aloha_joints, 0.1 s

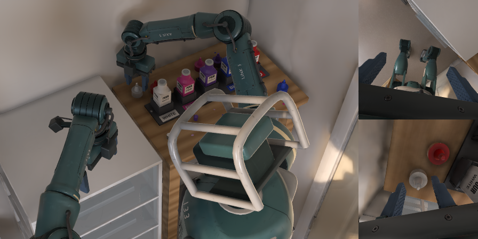R joints -48 137 24 79 -52 67 -78, 512 -401 48, -1 -1 -100, -100 2 1, 47. L joints 137 24 -97 98 -46 97 -106, 348 58 274, 0 0 -100, 0 -100 0, 110. Torso joints 266. Base. Camera -120 653 1336, 27 -59 -77, -89 -45 3
[2.390, 0.422, -1.692, 1.706, -0.804, 1.694, -1.856, 1.00, -0.839, 2.389, 0.421, 1.384, -0.908, 1.176, -1.365, 0.43, 0.266, 0.000, 0.000, 0.000]

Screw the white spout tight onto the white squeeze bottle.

[2.390, 0.423, -1.692, 1.706, -0.803, 1.694, -1.856, 1.00, -0.885, 2.387, 0.416, 1.392, -0.919, 1.122, -1.359, 0.43, 0.266, 0.000, 0.000, 0.000]
